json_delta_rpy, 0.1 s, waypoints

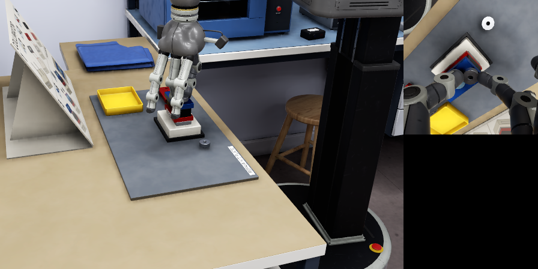R 539 311 959, 0 0 -100, 61 79 0, 19, tips 0 -23 175, 30 95 176, 0 20 178, -30 97 175. Camera 765 1437 1458, -21 -86 -47, -97 22 3

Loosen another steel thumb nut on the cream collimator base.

{"arm": {"position": {"x": -1.2, "y": 0.2, "z": 0.4}, "rotation": {"roll": 0.1, "pitch": 0.4, "yaw": 38.9}, "grip": 0.03, "thumb": {"thumb_x": 0.0, "thumb_y": 5.8, "thumb_z": -1.8}, "index": {"index_x": 0.0, "index_y": -1.1, "index_z": 0.6}, "middle": {"middle_x": 0.0, "middle_y": -11.0, "middle_z": -4.2}, "ring": {"ring_x": 0.0, "ring_y": -1.6, "ring_z": 0.6}}}
